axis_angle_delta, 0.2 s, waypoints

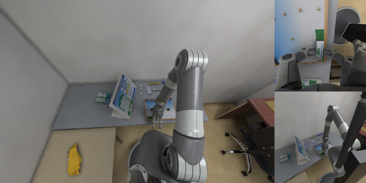R 388 122 51, -5 -2 -100, -95 -31 6, 16, tips 0 -22 158, 30 108 169, 0 17 160, -30 108 169. Base. Camera 7 180 988, 53 19 -83, 33 -94 0

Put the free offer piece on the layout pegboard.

position: -1.0 0.6 -1.1; rotation: -0.04 0.12 0.99 4.0; gripper: 0.2; thumb: 0.0 0.2 -0.1; middle: 0.0 -0.4 -0.2; ring: 0.0 0.0 0.0
